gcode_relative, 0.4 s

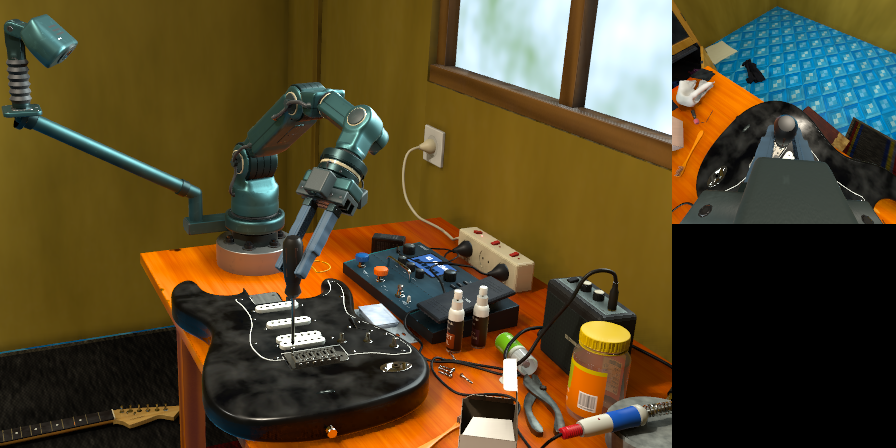R 457 -95 904, 35 -59 -73, -86 -51 0, 23. Camera 1474 -485 1359, -86 38 -34, 40 92 3

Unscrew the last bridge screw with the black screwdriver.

G91 G1 X-0.1 Y0.0 Z-5.2 A0.0 B0.0 C0.0 S0.0
